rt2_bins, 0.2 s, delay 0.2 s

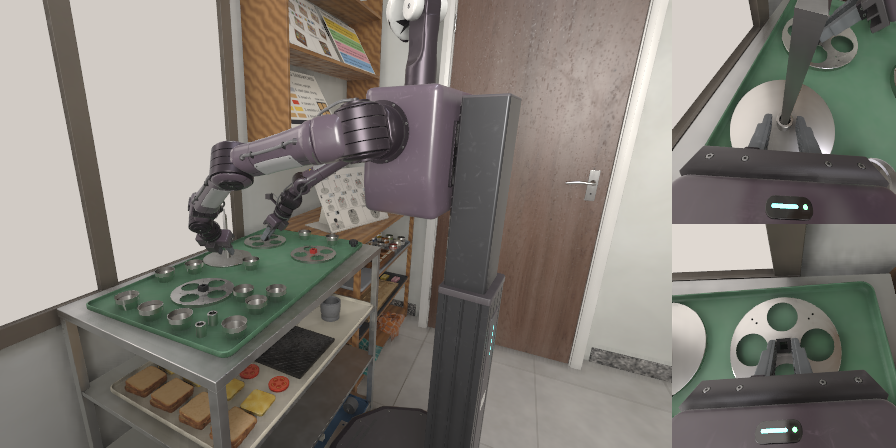R 734 -139 31, 59 12 -80, 20 -98 0, 21. L 708 81 36, 30 -61 -73, -90 -44 0, 33. Base. Camera -272 801 464, 55 -79 -27, -82 -58 1

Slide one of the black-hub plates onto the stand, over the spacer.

0 128 128 132 128 128 128 226 127 129 131 129 129 127 177 128 128 128
